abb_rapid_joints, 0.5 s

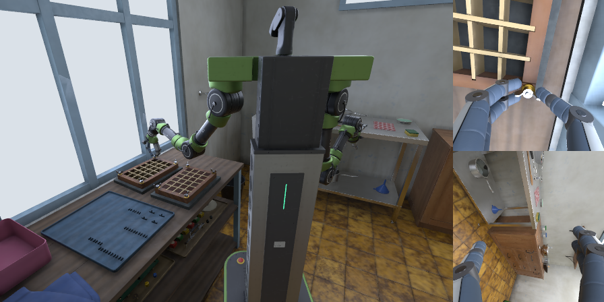R joints 48 2 131 0 -100 0, 432 -608 224, 65 -71 -28, 19 -21 96, 126, tips 0 -75 146, 12 74 147, -12 74 147. L joints 47 35 74 -10 -69 -165, 513 707 77, -1 0 -100, 48 88 0, 21, tips 0 20 146, 12 -19 147, -12 -19 147. Torso joints 538. Base. Camera -904 222 721, 92 0 -40, -1 -100 -1
T_ROB_R: MoveAbsJ [48.1,2.3,131.2,0.3,-99.5,-0.1], vmax, fine, tool0;
T_ROB_R: g_MoveTo 126.1;
T_ROB_R: Set_thumb [0.0,-74.9,145.6];
T_ROB_R: Set_index [11.5,73.7,146.7];
T_ROB_R: Set_middle [-11.5,73.7,146.7];
T_ROB_L: MoveAbsJ [46.7,34.5,73.5,-10.4,-69.3,-165.0], vmax, fine, tool0;
T_ROB_L: g_MoveTo 21.4;
T_ROB_L: Set_thumb [0.0,19.8,145.8];
T_ROB_L: Set_index [11.5,-18.9,146.8];
T_ROB_L: Set_middle [-11.5,-18.6,146.7];
Set_torso [537.6];
Set_base [0.0,0.0,0.0];

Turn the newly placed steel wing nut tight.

T_ROB_R: Set_index [11.5,73.6,146.8];
T_ROB_R: Set_middle [-11.5,73.6,146.8];
T_ROB_L: MoveAbsJ [46.9,34.6,73.5,-9.3,-69.1,-166.6], vmax, fine, tool0;
T_ROB_L: g_MoveTo 20.1;
T_ROB_L: Set_thumb [0.0,18.9,145.6];
T_ROB_L: Set_index [11.5,-18.7,146.9];
T_ROB_L: Set_middle [-11.5,-18.4,145.8];
